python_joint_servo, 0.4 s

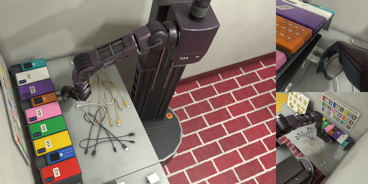R joints 21 73 -118 78 50 -41 -132, -10 -564 20, 8 -41 -91, -98 -18 -1, 0, tips 14 31 89, 16 44 91, 6 37 53, -9 35 48, -18 34 43. Torso joints 838. Base. Camera 841 -529 1450, -49 22 -84, 22 97 12
arm.servo_j([0.360, 1.276, -2.058, 1.367, 0.871, -0.712, -2.296])
arm.gripper.move(0.000)
arm.move_thumb(0.014, 0.031, 0.089)
arm.move_index(0.016, 0.044, 0.091)
arm.move_middle(0.006, 0.037, 0.053)
arm.move_ring(-0.009, 0.035, 0.048)
arm.move_little(-0.018, 0.034, 0.043)
torso.move(0.838)
base.move(0.000, 0.000, 0.000)

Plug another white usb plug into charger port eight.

arm.servo_j([0.358, 1.280, -2.055, 1.388, 0.847, -0.733, -2.269])
arm.gripper.move(0.005)
arm.move_thumb(0.015, 0.026, 0.090)
arm.move_index(0.015, 0.053, 0.092)
arm.move_middle(0.005, 0.036, 0.062)
arm.move_ring(-0.009, 0.034, 0.053)
arm.move_little(-0.017, 0.033, 0.049)
base.move(0.000, 0.000, 0.001)
